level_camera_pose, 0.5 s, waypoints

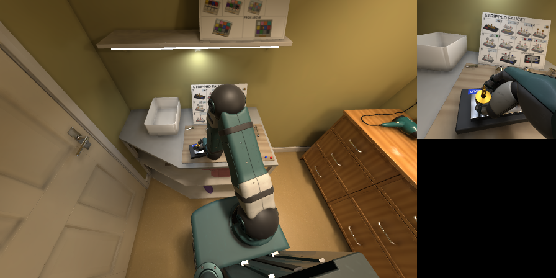R -65 752 525, -54 82 16, 27 -1 96, 29, tips 15 26 124, 24 69 126, 6 69 124. Base. Head -12 52. Camera 821, 0 78 62, 100 0 0
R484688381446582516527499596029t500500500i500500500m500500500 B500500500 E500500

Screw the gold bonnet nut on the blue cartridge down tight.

R484688381445582517528499596014t501507498i499496499m500496500
